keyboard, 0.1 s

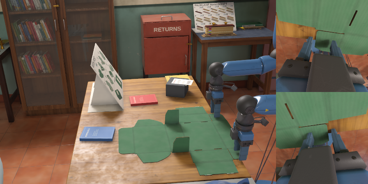R 360 772 1445, 1 100 -8, -6 8 99, 50. L 382 767 1088, 0 100 9, -6 -9 99, 50. Base. Camera 788, -2 41 91, 100 4 0

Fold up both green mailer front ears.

R> d1 f1 s3 L> a1 f3 w1
